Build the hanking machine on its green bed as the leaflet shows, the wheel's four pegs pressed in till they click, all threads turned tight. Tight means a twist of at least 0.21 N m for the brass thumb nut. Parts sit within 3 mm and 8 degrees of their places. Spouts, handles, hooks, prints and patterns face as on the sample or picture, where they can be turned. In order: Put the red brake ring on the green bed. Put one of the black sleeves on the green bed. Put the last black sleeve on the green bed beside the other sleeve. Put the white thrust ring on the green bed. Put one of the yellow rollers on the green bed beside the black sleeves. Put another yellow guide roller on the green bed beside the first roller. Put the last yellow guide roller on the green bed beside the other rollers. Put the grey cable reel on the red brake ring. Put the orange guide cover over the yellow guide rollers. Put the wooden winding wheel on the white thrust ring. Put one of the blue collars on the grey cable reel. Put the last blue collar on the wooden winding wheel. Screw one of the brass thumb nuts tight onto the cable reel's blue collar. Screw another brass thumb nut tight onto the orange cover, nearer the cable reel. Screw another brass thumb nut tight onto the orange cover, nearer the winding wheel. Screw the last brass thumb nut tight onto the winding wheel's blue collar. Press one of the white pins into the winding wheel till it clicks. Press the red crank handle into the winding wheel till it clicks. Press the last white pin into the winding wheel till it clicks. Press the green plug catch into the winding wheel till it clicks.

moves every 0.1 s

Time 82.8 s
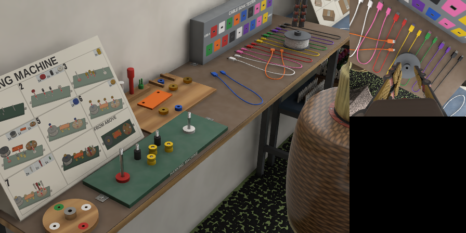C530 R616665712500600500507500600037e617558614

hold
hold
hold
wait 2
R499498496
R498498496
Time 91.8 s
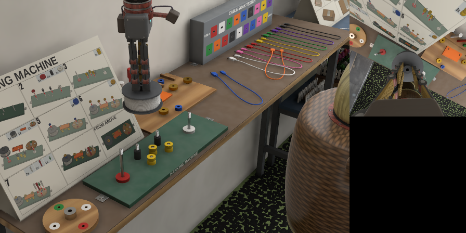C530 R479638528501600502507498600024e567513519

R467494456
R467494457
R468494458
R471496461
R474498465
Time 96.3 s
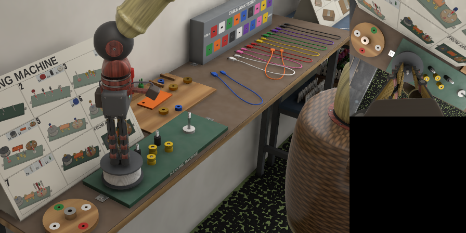C530 R469669496499600501507499600024e547529506

Re489499498
hold
Re493501500
R502497501
R501497501
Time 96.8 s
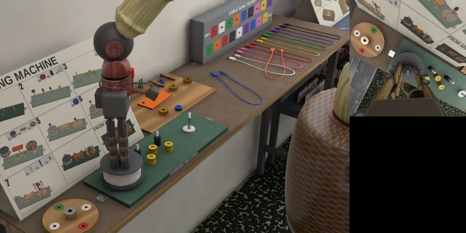C530 R469669496499600501507499600034e546528506

R501492500
R501483500
R502474500
R502469502500500500533
R503472509
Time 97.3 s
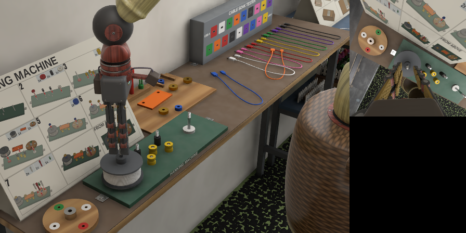C530 R469659497499600501507499600034e550524507

R504478519
R506487533
R508492545
R510498552
R510501554
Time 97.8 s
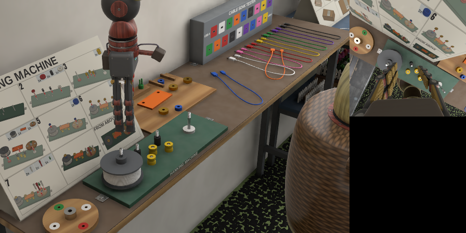C530 R473655517499600500507500600065e555520515

R510504554
R511505553
R511506553
R510507553
R510508554501499500500
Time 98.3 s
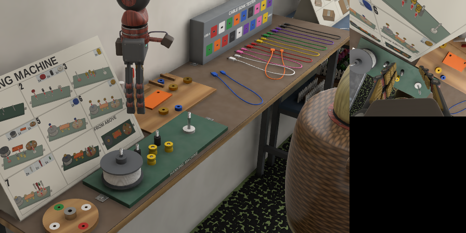C530 R477659545500600500507500600067e555521527

R510508553501495500500
R510507550501484500500
R509507547500473500500
R509507545500466500500
R508507545501464501500
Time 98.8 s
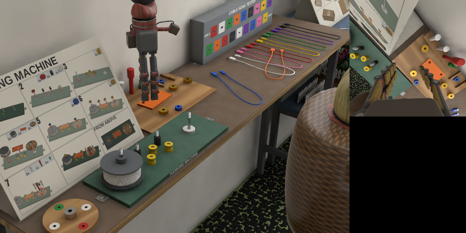C530 R481663570500600500467500595067e554524540

R509508545501464501500
R508508544501464500500
R508510543501465500500
R508512540501468500500
R507513533501477500500
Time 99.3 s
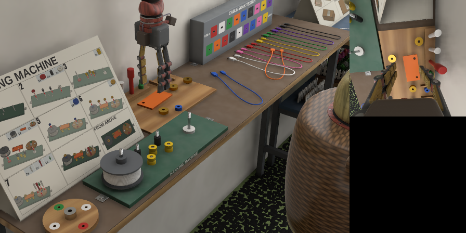C530 R485669592500600500420500559067e553530552

R505513524501487501500
R504513512
R502510504
R501505500
R501501499500500500500
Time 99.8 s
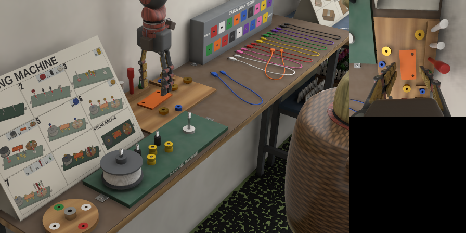C530 R485675597499600501416499554067e551534556

hold
hold
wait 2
R502498501
R502498502
hold
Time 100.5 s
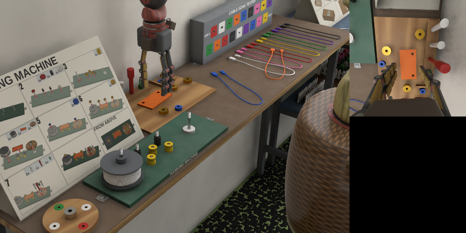C530 R486675597499600501416499553067e551534556

R502499501
hold
hold
R501503500
R500509500
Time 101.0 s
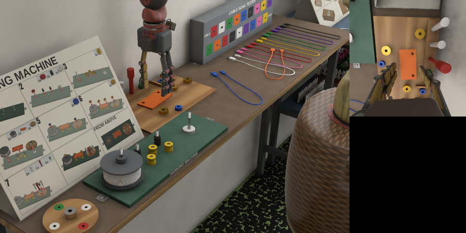C530 R486676597500600501416499554067e551535557

R500514500500500499500
R500514501
R501512500
R502507500
R502502500
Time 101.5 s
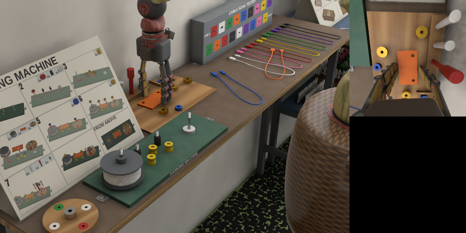C530 R485683597501600500416500553067e548539558

hold
hold
R501498501501500500460
R501498500501500500460
R501498500500500500460
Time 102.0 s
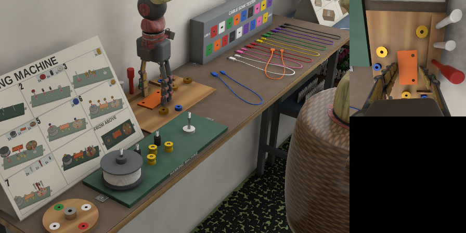C530 R485683597501600501416500554064e548539558

hold
R501499501500500501460
R501499500500500501490
R501499500500500500490
R501499500500500500490
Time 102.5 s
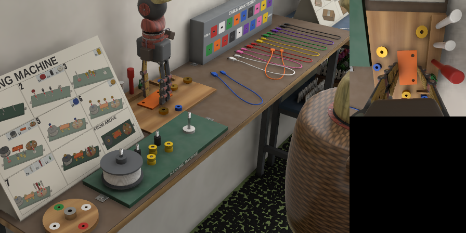C530 R485683597501600501416500554055e548539558

R501498500
R502492500
R502485500
R501477501
R501474500
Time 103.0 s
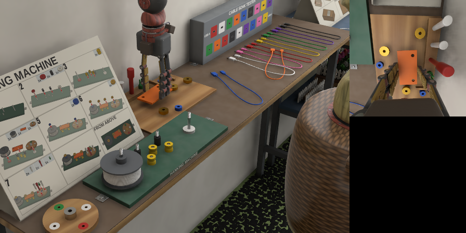C530 R485677597500600502416499554055e550536557

R502478500
R501484500
hold
R501496501
hold
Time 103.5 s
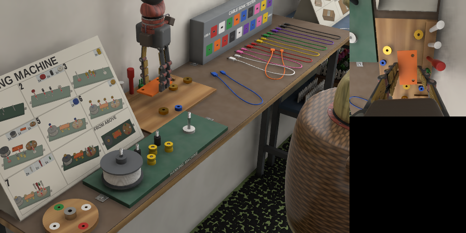C530 R485672597500600501416500554054e552533556

hold
R502492498
R502486494
R505482483
R508483471
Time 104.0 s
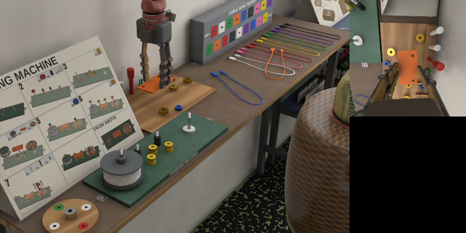C530 R486667593500600502416499554054e554530553

R511485457499501500500
R511487449
R512490445499502499500
R510491445
R508492444499502500500
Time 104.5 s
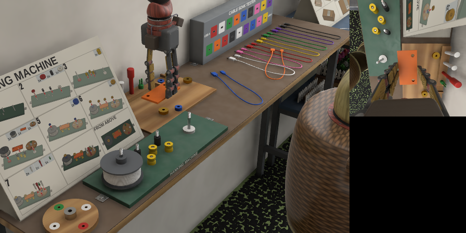C530 R491662566500600502417499556054e561521539

R507493444
R507494445498502500500
R505494446
R502495447499502500500
R500496448
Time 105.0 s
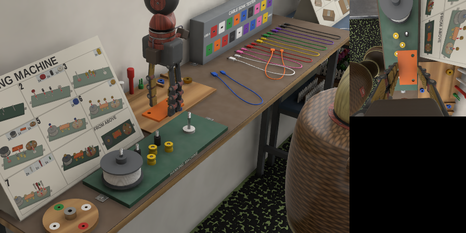C530 R493660538500600501419499559054e565516526

R499497453499501500500
R498498458498501500500
R498500468
R498503477
R499506488
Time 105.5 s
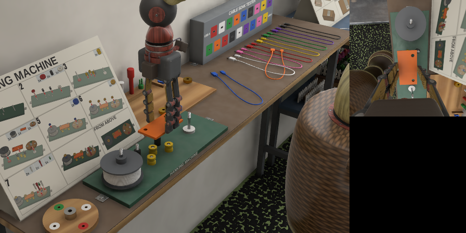C530 R492661520500600500419500559054e565516518

R500508496
hold
R502501501
hold
R502498500
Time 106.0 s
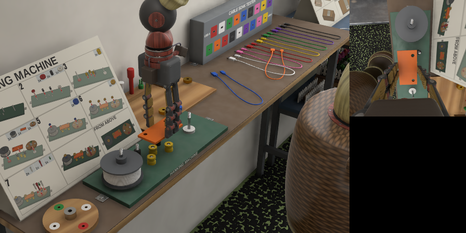C530 R492663520500600499420500559054e563517518

R500498501
R495500504
R491503508
R488507510
R489511510
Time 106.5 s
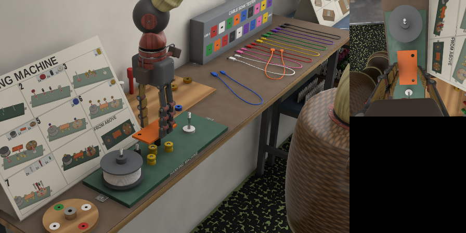C530 R487665523500600499420501559054e559519519

R494513506501500501500
R500513502502500503500
R503510499502500503500
R503508499502499503500
R501508500
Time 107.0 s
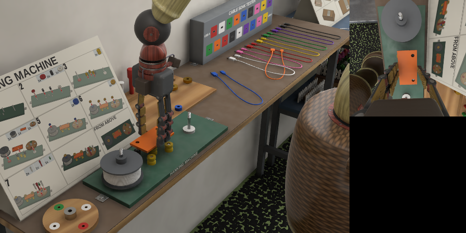C530 R486672524496600502419496559054e556522519

R502510500
R502510500
R502508500500500500500
R502504500
hold
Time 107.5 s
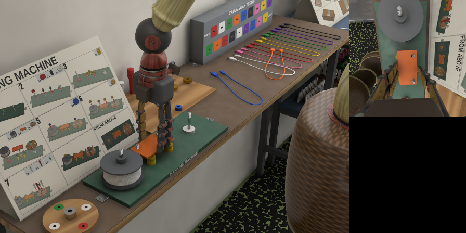C530 R486676524496600503419495559054e553525519

hold
R502498500
R502496499
R502497499
R502498500
